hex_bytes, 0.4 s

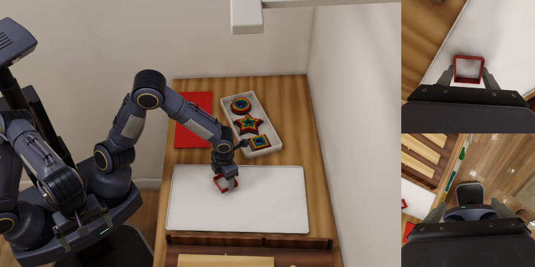R -377 1048 606, 0 100 0, -85 0 -53, 110. L -11 1332 971, 0 100 0, 47 0 -88, 65. Base. Camera 1358, -6 74 67, 100 8 0

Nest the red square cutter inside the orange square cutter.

7FA8057FE8008008000008407E360B8087FA773761800800800
